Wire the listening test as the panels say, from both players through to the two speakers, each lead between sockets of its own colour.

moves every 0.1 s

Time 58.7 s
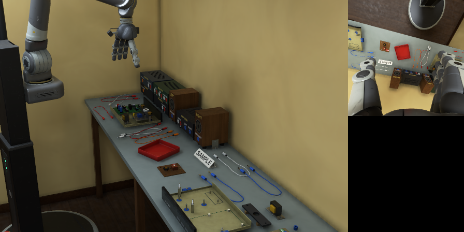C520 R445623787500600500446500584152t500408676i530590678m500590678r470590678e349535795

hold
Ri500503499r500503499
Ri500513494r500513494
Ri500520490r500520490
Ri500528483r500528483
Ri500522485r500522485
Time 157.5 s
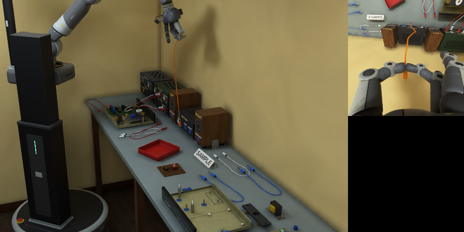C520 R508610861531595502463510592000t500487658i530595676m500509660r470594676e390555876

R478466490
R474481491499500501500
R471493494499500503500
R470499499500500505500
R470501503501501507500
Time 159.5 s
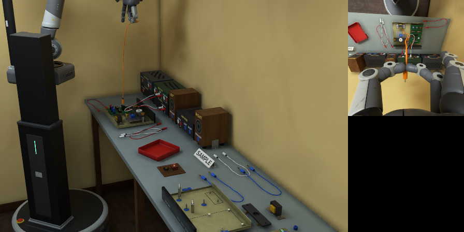C520 R439600926498600506464494593000t500487658i530595676m500509660r470594676e347534888

R473499567
R474499566
R474500565
R475500562
R477500558
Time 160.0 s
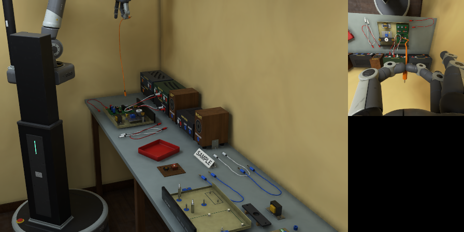C520 R424600962498600505464494593000t500487658i530595676m500508660r470594676e349536896

R479500553
R481500548
R483499543
R485499538
R487500532i500499500m500490494
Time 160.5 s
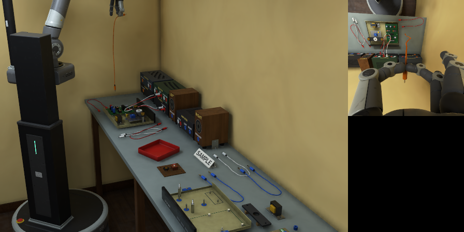C520 R414600988498600506464494593000t500487658i530595676m500508660r470594676e353540907

R489500528t500506497m500491495
R491502523t500505497m500492495
R493507519t500504498m500494497
R495517514i500502499r500502499
R497532510i500503499
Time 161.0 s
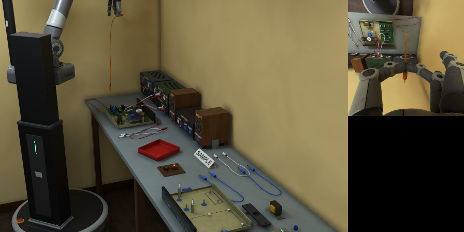C520 R409604999498600506464494593000t500487658i530594676m500508660r470594676e356543914

R500547507r500503499
R503558506i500501500m500493496r500501500
R505565506501499501500t500505497i500499500m500492495
R506567508503499501500t500506497m500491495r500498501
R508566510507500501500t500507496m500490494
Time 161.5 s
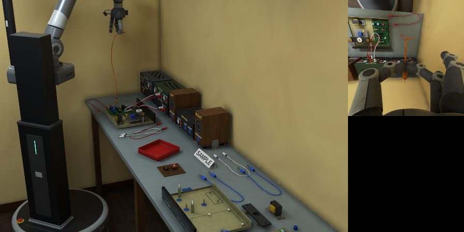C520 R410636999497600507463492593000t500487658i530595676m500508661r470596676e360546918

R508565511511500502500i500499500m500489493
R510566511514499503500m500488493
R512566512516499504500
R512565514517500505500
R513564516518500505500
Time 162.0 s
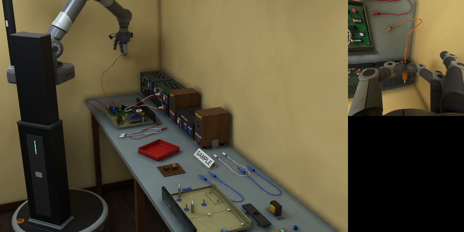C520 R415672999489595530464468588000t500487658i530594676m500508661r470595676e376555920

R514564517518500505500
R515564518518500505500e555549492
R515562518518500504500e550555495
R515559518516501504500e543559498
R515558519514501504500e536562502
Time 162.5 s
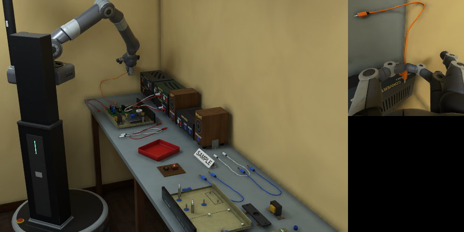C520 R422706999480580557468440574000t500487658i530594676m500508661r470595676e402582920

R515558520512500503500e531567503
R515557520509500501500
R514554520505501500500
R512549519
R509540516
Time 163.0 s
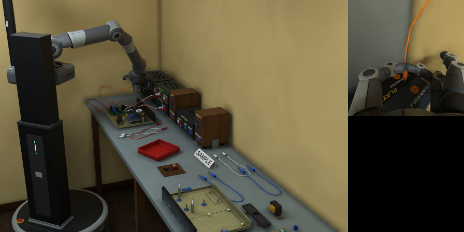C520 R429735999477572566471430566000t500487658i530594676m500508661r470595676e411617926

R507530511
R506518506
R504511503
R501505502t500505497i500500501m500491495r500499500
R500502501t500504498m500494497
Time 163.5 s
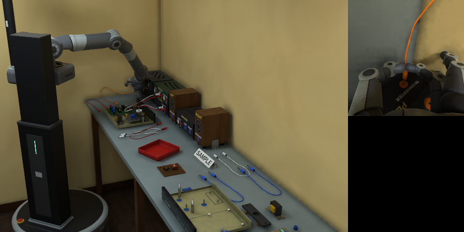C520 R431746999478572566471430566000t500487658i530595676m500508661r470595676e410628930

Ri500501500r500501500
R500500500i500502499r500502499
Rr500502499
hold
Rt500503498i500502499m500495497r500502499
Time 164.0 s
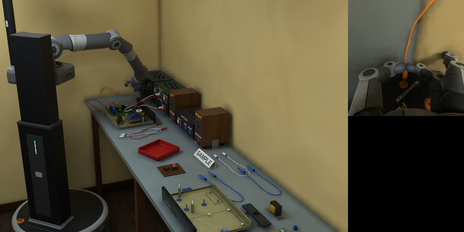C520 R432746999478572566471430566000t500487658i530597675m500508661r470596675e410628930

R502500501i500504498r500504498
R503501502i500507497m500496498r500507497
R504502502t500502499i500508496r500508496
R504502502i500508496r500508496
R504501502i500506496r500506496
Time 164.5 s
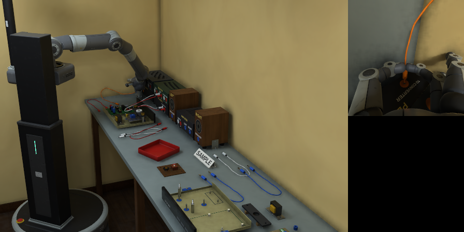C520 R433746999478572566471430566000t500487658i530607671m500508661r470606671e409630931

R503500502r500505497
R503501502
R503501502
R503498500500501499500
R503495499500501498500
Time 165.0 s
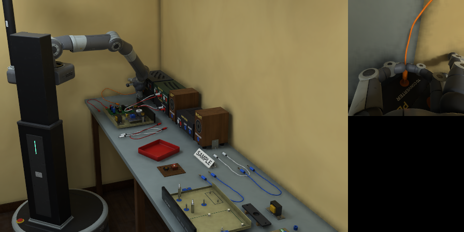C520 R434746999479572567471430566000t500487659i530609669m500509661r470610668e409631931

R503494498501501498500
R503495497501501498500t500503498i500501500
R504495497501501498500i500499500m500496497r500499501
R504494498501501497500i500498501m500495497r500497502
R505496499501502497500i500497502
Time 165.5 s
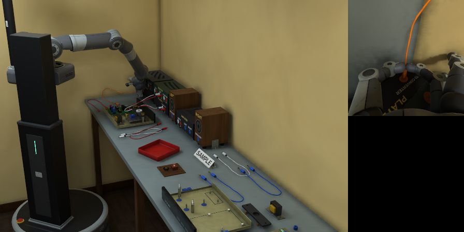C520 R435744999483571568469430565000t500486659i530608669m500509661r470608669e411628928

R506497500501502497500i500498502
R508498501t500504497r500498501
R509498502
R508498503
R511498503
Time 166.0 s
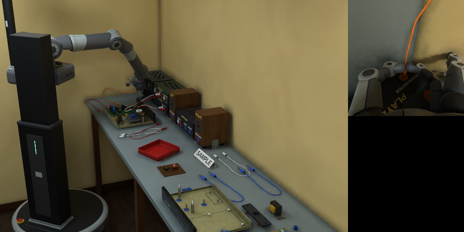C520 R436744999484571569469431565000t500486659i530606671m500509661r470606671e411628928

R513497502
R515496503
R516496503
R518496504
R520496504
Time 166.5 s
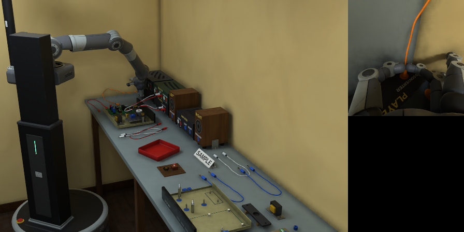C520 R438744999484571568470430565000t500486658i530606671m500509660r470606671e410629929

R519496505
R521495505
R523495506
R502502501500500500500
hold
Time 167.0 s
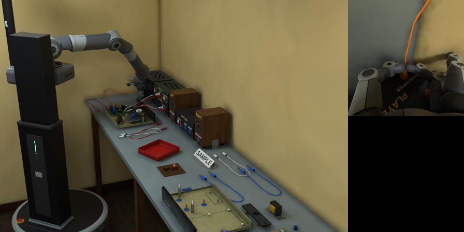C520 R438745999483571568470430565000t500486658i530606671m500509660r470606670e410629929

hold
hold
R502500502
hold
R501500501t500502499i500502498m500496498r500501500
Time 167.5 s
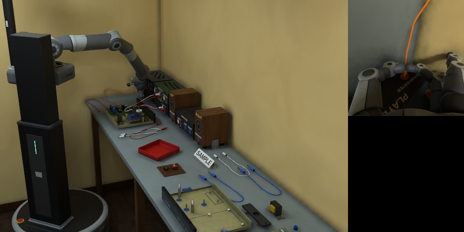C520 R438745999483571568470430565000t500487658i530606671m500509660r470606670e410629929

R498500501t500499500i500509494m500501499r500506496
R497501500t500495500i500514490m500507500r500513491
Rt500494500i500515488m500509500r500515489
R498499498499500500500t500494500i500511491r500513490
R500497494497501499500
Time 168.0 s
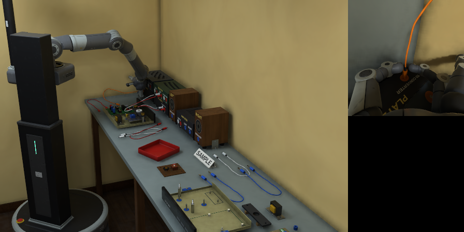C520 R436745999484572568470431566013t500481658i530623658m500517660r470623659e411628929

R499494486493504498500
R496492477486507497500
R491490471481511497500
R486490469479515498500
R484491469477518499500
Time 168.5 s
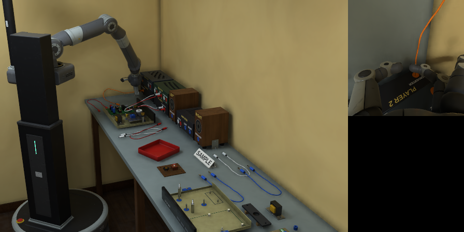C520 R432741999498589546483455588015t500480658i530625657m500518660r470625657e401605938

R481492471478520501500e439464548
R476493474481522502500e443474539
R471496472483524503500e445482534
R465498470485529504500e447486529
R460502469487531505500e451490524
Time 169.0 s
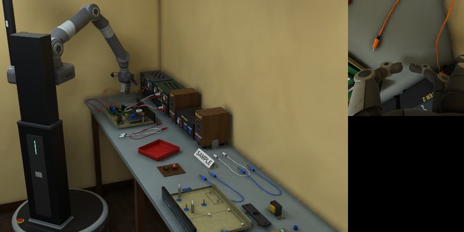C520 R417739999505599515530484594015t500480658i530625657m500518660r470625657e372591957

R459505470491530504500e458493518
R464508474494526503500
R473511478496520502500
R483510485498513502500
R491508491499507501500
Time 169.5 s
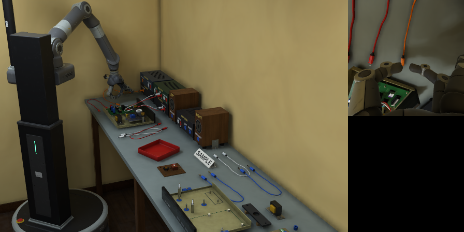C520 R402743995505600506564492577015t500480658i530625657m500518660r470625657e358589962

R496505495
hold
hold
hold
R499502501
R498506502500501500500
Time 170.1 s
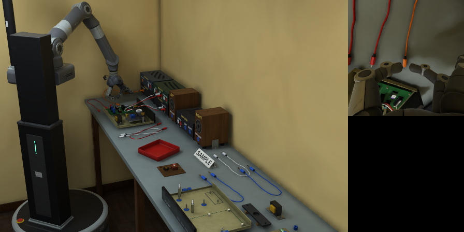C520 R402745994505600505564493576015t500480658i530625657m500518660r470625657e358590963

R498511503
R498515504500501500500
R499517503
R499518501500501500500t500506500m500496500
R500513501m500495500
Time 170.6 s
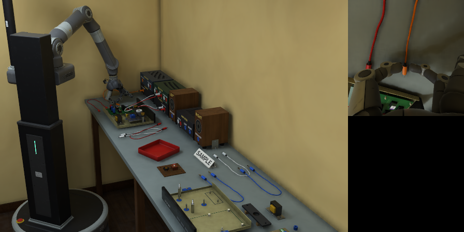C520 R401753996505600505566493575013t500481658i530625657m500517660r470625657e359597966

R500508500t500506500m500495500
Rt500504500m500495500
Rt500503500m500495500
Rt500503500m500495500
Rt500499500m500498500
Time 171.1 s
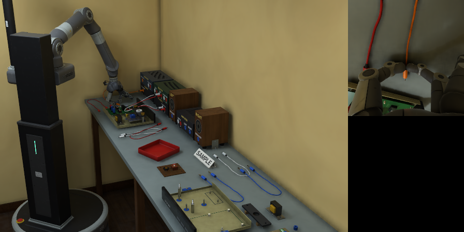C520 R401755996505600505566493575000t500487658i530625657m500510661r470625657e360598966

R500499500t500501498i500498502m500496497r500499501
R499498500t500503498i500495504m500494497r500496503
R499494500i500494505r500495504
R500490500i500495504r500495504
R500485500t500504498i500492506m500494497r500492506
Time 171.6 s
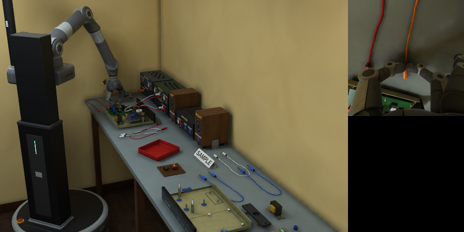C520 R400752996505600505566493575000t500487658i530619661m500509660r470620661e359596965

R500483500i500492506m500493496r500492506
R500486500t500505498i500492506r500492506
R500491500t500505497i500492505m500492495r500492505
R500496500t500506497i500493504m500491495r500492505
Ri500494504m500490494r500493504
